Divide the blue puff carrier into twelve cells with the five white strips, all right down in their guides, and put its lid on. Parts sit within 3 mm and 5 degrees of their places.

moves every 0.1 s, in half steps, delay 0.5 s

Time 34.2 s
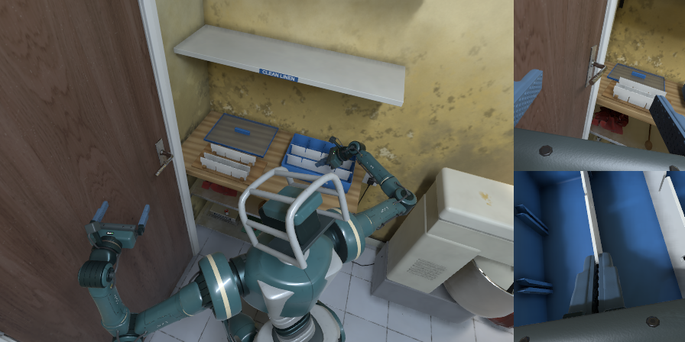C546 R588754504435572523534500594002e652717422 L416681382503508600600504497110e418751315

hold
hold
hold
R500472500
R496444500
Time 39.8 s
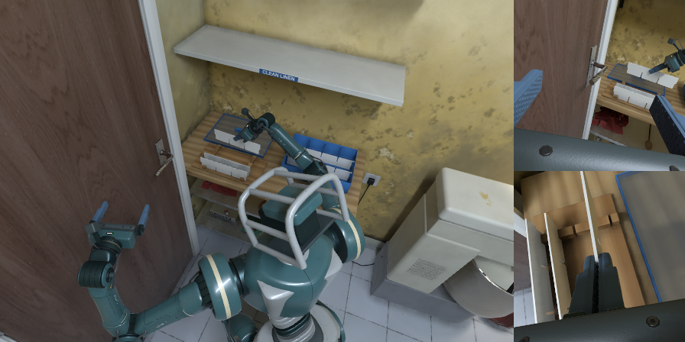C546 R488730519437572529542500591002e577720458 L416682382503507600600504497110e418751315

R608504490499538498500
R608502490499536498500
R611502491500536500500
R608504490498536501500
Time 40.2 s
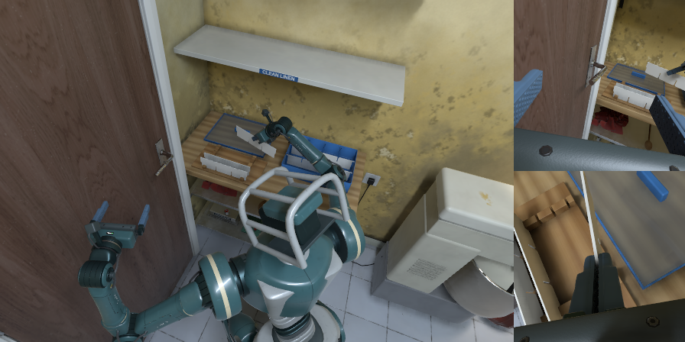C546 R513728518448572546567500574002e597725457 L416681382503508600600504497110e419751315

R607502489498536501500
R607502489499536498500
R610502489499536498500
R610504489500536500500
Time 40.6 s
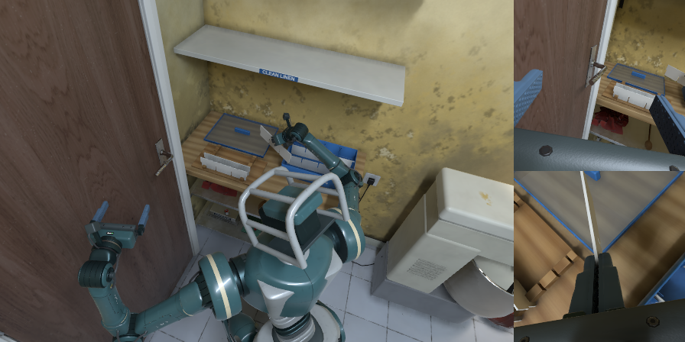C546 R537728516463572559585500553002e614726452 L416681382503508600600504497110e419751315

R610502487500538500500
R608502486500536500500
R606502487500536500500
R608502486497536499500
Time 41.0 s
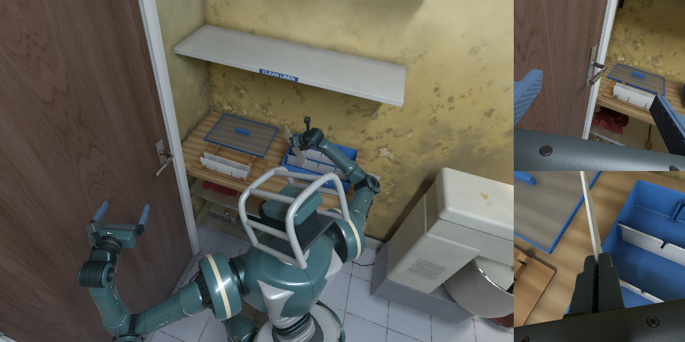C546 R558729514478572566595501531002e629725444 L416681382503508600600504497110e419751315

R608502486497536499500
R603504486500534500500
R575518489500526500500
R543530494500514500500
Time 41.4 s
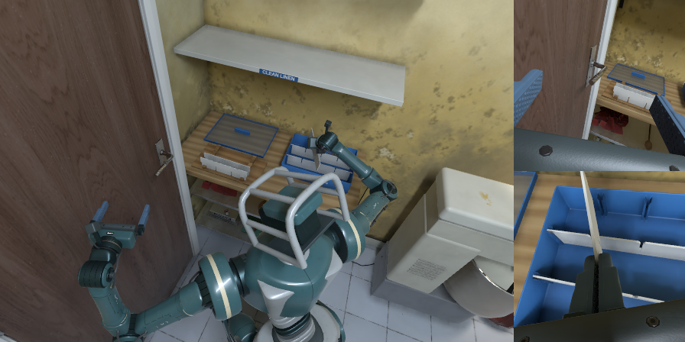C546 R582729512497572569600501503002e642720434 L416681382503508600600504497110e419751315

R518524499500506500500
hold
hold
hold
